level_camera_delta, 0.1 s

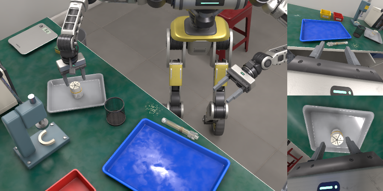R -324 1081 1055, -1 100 1, -88 0 -47, 66. L 284 1031 916, -78 34 -52, -55 0 83, 66. Camera 1936, -2 75 66, 100 3 0

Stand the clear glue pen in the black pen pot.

R537477483503496503500 L500500500500500500500
